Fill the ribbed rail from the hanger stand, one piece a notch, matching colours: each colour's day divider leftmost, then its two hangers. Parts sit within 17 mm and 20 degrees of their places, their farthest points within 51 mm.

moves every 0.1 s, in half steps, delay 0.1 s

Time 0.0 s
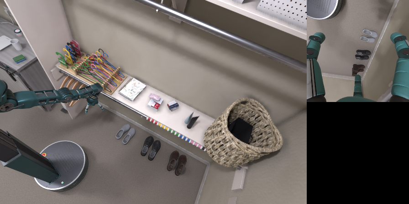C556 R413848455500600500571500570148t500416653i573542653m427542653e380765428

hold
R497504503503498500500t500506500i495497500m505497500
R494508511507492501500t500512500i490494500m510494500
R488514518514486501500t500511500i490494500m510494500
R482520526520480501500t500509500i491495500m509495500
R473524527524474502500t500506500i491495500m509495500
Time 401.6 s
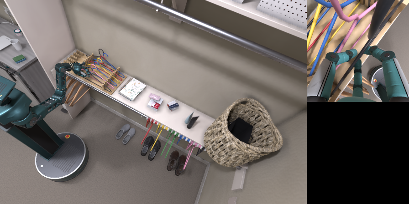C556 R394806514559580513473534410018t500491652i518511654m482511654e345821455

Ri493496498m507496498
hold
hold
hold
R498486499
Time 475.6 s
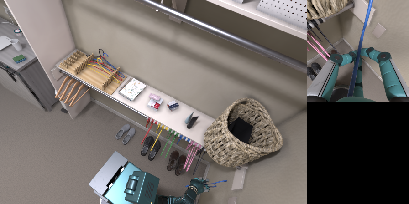C556 R630805292575564517499527404004t500496652i512507653m489506653e577838266

R485520519502480494500t500497498i496497499
R477528528503472493500t500496498i496498499
R470534535506468489500t500498499i498499500
R463534537507464488500t500500501i501500500
R455536540509464489500t500507500i502501501
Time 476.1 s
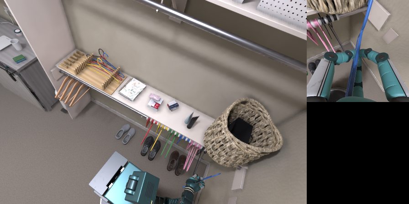C556 R625810298574559532518529406004t500490650i508505652m489506653e569845264

R449536541509464489500i503502501
R445536540508464486500t500507499i504502500
R440534539508464486500t500505500i504502500
R435534540508464486500t500503500
R431534542508464486500t500499500i501500500
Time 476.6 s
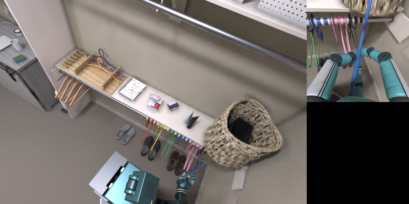C556 R610820310564546561553531421004t500497652i513507653m489506653e552856265

R429534543510464488500t500497499i498499499
R428534542511464486500i495497499
R429532538511466486500t500497500
R431528535510468488500t500497500i497498500
R445522527508474491500i498499500
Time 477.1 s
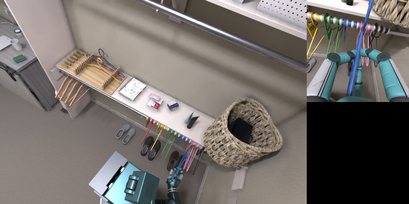C556 R591828321547532582578529444004t500493651i510506652m489506653e533862268

R462514518506482492500t500499500
R480508509504490495500t500501500i501500500
Rt500504500
Rt500507499
Rt500507499i502501500
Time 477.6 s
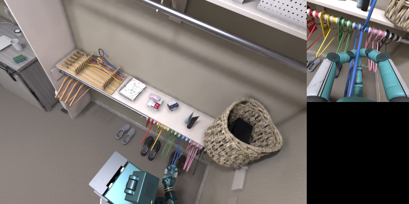C556 R583831324539527588585527455004t500492652i510506652m489506653e526863269

Ri502501500
R500500500t500503499
R500504503t500499499
R504520508t500496499i498499500
R507538513t500497498i497498499
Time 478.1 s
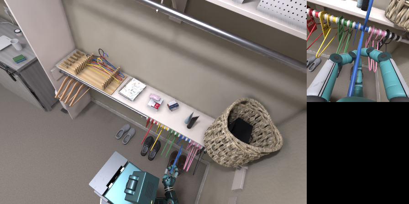C556 R584832325539527588585527454004t500495652i512507653m489506653e526863269

R511560522500500503500t500496498
R515574530t500497499
R521578538503500500500t500498501i500500501
R526574544507500498500t500505500
R530566552508500496500t500506500i501501501
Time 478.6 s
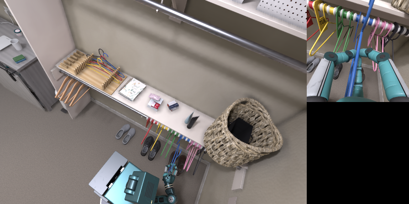C556 R588848332538526589585529455006t500490650i510506653m489506653e520864270

R532560559509500495500t500507500
R534552563511500493500t500507499i501500499
R535546564511500493500t500505500
R537538566511500493500t500502500
R537532568512500494500t500498500i498499498
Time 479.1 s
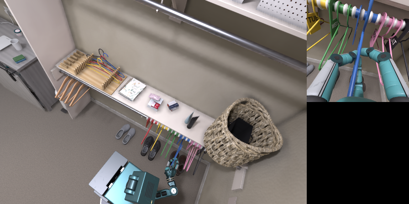C556 R596862348539516591586529458003t500497652i512507653m489506653e524863272

R539526570511500496500t500496499i497498498
R536520567508500496500
R534512560505502497500i499499501
R530508555i498499501
R528504551i499500501
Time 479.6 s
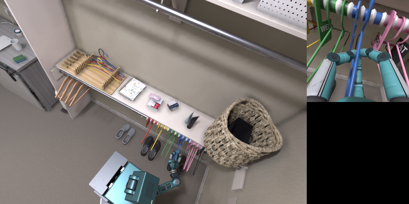C556 R605868365540507591587529460004t500493651i510506652m489506653e537861279

R525506546t500501500i500500501
R521514538t500502500i501501500
R516520531t500503501i502501500
R511524519t500503500i502501499
R505524509
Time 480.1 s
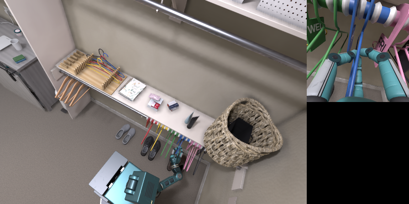C556 R611872376540507591587529460004t500494652i511506653m489506653e546857285

R500524503t500501499
R500518500t500499499
R500510500t500497499i498499500
Rt500496499i497498500
Rt500498500i498499501
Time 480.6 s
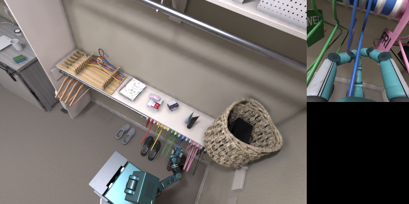C556 R611876376540507591587529460005t500493651i511507652m489506653e548856287

Rt500501500
hold
Rt500502500
R501502498i500500499
hold
hold
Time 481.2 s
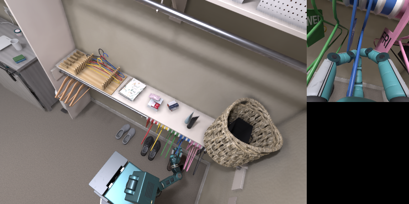C556 R611876376540507591587529460004t500493651i510506653m489506653e548855287

hold
Rt500494500i504502500m496502500
hold
Rt500494500i504502500m496502500
Rt500491501i504502499m496502499
Ri504502499m496502499
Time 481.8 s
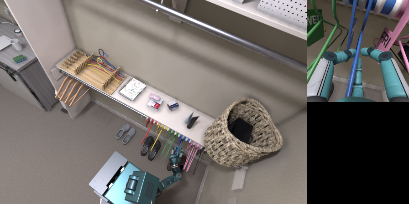C556 R611876376540507591587529460013t500488651i513508652m486508653e549855287

Ri504503499m496502499
Ri506503501m495503500
Ri507504501m494503500
Rm494503501
hold
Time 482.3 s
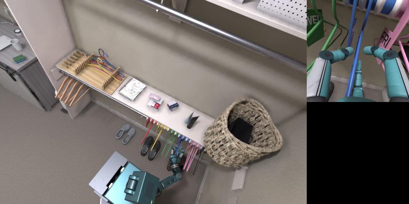C556 R611876376540507591587529460027t500480652i520512652m480511652e549855287

hold
hold
R493498484
R485496467
R477492448
R472486439
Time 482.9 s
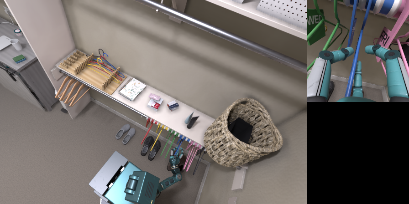C556 R610876373540508591587529460033t500480652i523513652m476514653e546857285

R462476423
R458464415
R468446425497502507500
R481430447489506517500
R497416469484510526500
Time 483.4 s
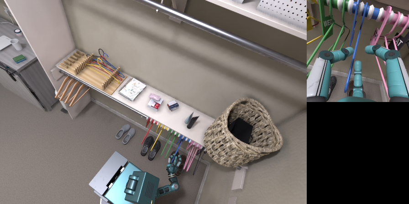C556 R601868354540510591586530459033t500480652i523513652m476514653e531862275

R505406481483512530500
R507400488484514533500
R504398488484516533500
R502400488484518533500
R499402489485518532500
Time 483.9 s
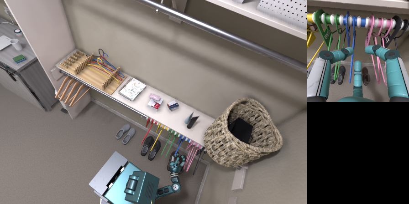C556 R602848349544532584573542446033t500480652i523514652m476514653e532862274

R496402492485520532500
R495404496485520532500
R496408502486522530500
R498416506487522526500
R497436507492518519500
